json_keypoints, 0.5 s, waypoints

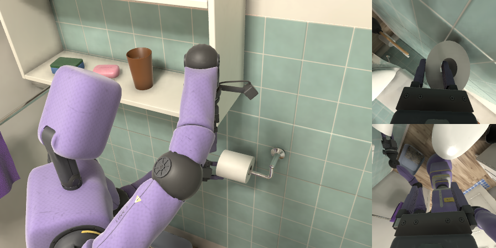R 367 42 1039, 0 0 -100, 0 -100 0, 68. L 502 298 649, 92 -6 -38, 37 40 84, 33. Camera 172 -545 1542, 20 77 -60, 95 -30 -7
{"right": {"points": [367.6, 42.7, 1158.9, 367.5, 86.5, 1038.8, 367.5, -1.5, 1039.0]}, "left": {"points": [391.2, 305.4, 694.6, 511.7, 309.0, 671.2, 492.2, 287.9, 626.9]}}

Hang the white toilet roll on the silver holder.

{"right": {"points": [367.4, 42.6, 1158.9, 367.4, 86.5, 1038.9, 367.4, -1.5, 1038.9]}, "left": {"points": [391.4, 305.3, 693.8, 514.8, 312.0, 676.8, 489.4, 284.5, 619.4]}}
